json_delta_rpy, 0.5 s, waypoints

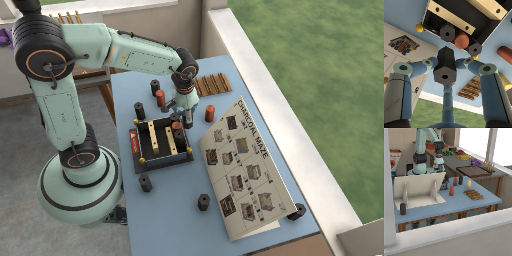R 346 69 190, 4 2 -100, 2 100 2, 36, tips 0 -29 146, 19 11 145, -23 13 146. Base. Camera 225 -464 932, 14 53 -84, 97 -24 1

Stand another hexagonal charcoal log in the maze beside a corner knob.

{"arm": {"position": {"x": -38.1, "y": -64.1, "z": -10.3}, "rotation": {"roll": -0.2, "pitch": -1.1, "yaw": 2.0}, "grip": 0.15, "thumb": {"thumb_x": 0.0, "thumb_y": 10.8, "thumb_z": -3.8}, "index": {"index_x": -6.1, "index_y": -4.1, "index_z": -2.4}, "middle": {"middle_x": 9.6, "middle_y": -10.3, "middle_z": -5.0}}, "base": {"forward": 0.0, "left": -0.1, "turn_left": 0.0}}
